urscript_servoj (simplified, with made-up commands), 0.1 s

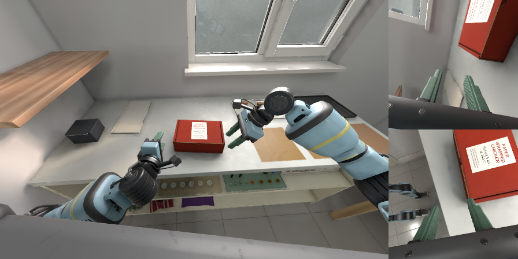R joints 83 36 -56 101 86 -85 -36, 500 -106 158, 0 48 -88, 100 4 2, 50. L joints 43 36 -54 137 -26 -84 -26, 477 164 155, 96 4 -29, -29 -2 -96, 40. Torso joints 453. Base. Head 5 46. Camera 166 7 549, 69 6 -72, 9 -100 0
right: servoj([1.4450, 0.6331, -0.9822, 1.7586, 1.5021, -1.4840, -0.6295])
right: rq_move(138)
left: servoj([0.7588, 0.6269, -0.9500, 2.3841, -0.4491, -1.4653, -0.4576])
left: rq_move(162)
set_torso([0.453])
set_base([0.000, 0.000, 0.0000])
set_head([0.0859, 0.8030])

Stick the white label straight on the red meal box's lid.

right: servoj([1.4310, 0.6745, -0.9674, 1.7985, 1.5213, -1.4901, -0.6383])
left: servoj([0.7584, 0.6268, -0.9501, 2.3831, -0.4493, -1.4656, -0.4572])
set_base([0.000, 0.000, 0.0001])
set_head([0.0846, 0.8003])
